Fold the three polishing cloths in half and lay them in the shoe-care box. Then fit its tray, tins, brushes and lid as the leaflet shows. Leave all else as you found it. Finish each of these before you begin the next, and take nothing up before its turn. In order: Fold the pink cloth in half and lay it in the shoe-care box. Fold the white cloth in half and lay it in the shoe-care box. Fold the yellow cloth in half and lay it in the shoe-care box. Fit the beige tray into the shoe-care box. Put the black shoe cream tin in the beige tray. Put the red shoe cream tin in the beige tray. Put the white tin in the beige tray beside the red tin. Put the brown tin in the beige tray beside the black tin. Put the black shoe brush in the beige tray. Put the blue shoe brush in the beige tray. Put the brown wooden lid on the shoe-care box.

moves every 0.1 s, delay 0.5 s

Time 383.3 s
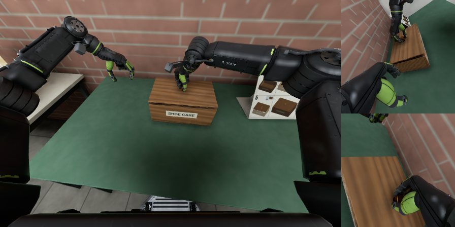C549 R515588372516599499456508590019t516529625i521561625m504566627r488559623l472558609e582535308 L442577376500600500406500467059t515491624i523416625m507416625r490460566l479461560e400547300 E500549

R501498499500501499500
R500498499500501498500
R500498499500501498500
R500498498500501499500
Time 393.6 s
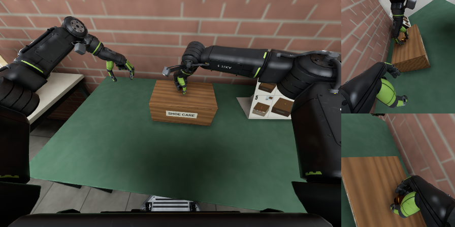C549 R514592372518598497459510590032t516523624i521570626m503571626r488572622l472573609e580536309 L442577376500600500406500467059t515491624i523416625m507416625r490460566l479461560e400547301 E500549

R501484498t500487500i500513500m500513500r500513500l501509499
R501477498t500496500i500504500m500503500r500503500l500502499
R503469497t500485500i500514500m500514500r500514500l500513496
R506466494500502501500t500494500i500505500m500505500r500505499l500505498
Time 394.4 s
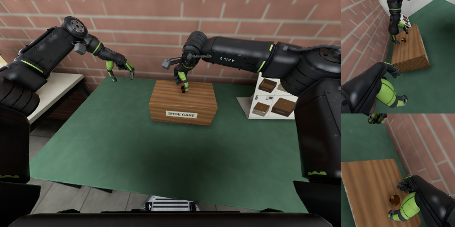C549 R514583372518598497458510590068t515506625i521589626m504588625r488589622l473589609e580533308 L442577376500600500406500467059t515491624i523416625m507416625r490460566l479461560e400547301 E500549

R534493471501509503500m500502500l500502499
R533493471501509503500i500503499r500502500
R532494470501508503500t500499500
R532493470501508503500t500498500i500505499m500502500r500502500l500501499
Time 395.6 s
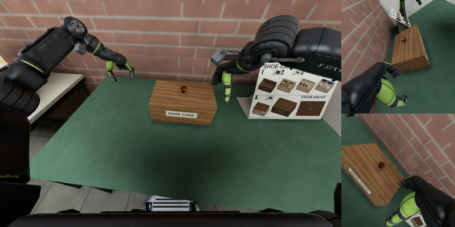C549 R550569340505600499488502599096t515489623i521604625m504604626r487605622l472601604e615529281 L442577376500600500406500467059t515491624i523416625m507416625r490460566l479461560e400547301 E500549

R506498493500502500500
hold
hold
hold
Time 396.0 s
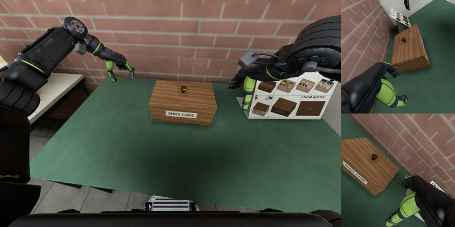C549 R561567330502600500499500600096t515488623i521605624m504606626r487607622l472604602e624533267 L442577376500600500406500467059t515491624i523416625m507416625r490460566l479461560e400547301 E500549

hold
hold
hold
R499499499
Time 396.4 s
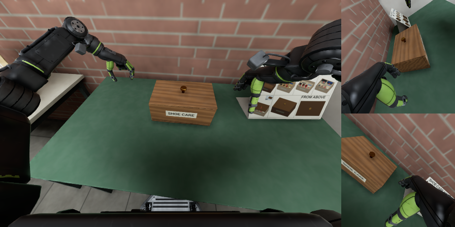C549 R564567327501600500502500600096t515488623i521606624m504606626r487607622l472604602e626535263 L442577376500600500406500467059t515491624i523416625m507416625r490460566l479461560e400547301 E500549

hold
hold
hold
hold
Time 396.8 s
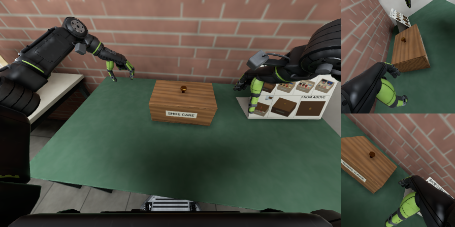C549 R564567327501600500502500600096t515488623i521606624m504606626r487607622l472604602e626535263 L442577376500600500406500467059t515491624i523416625m507416625r490460566l479461560e400547301 E500549

hold
hold
hold
hold
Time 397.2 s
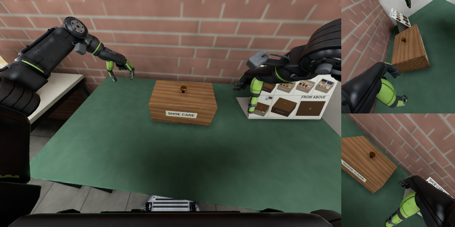C549 R564567328501600500502500600096t515488623i521606624m504606626r487607622l472604602e626535263 L442577376500600500406500467059t515491624i523416625m507416625r490460566l479461560e400547301 E500549

done
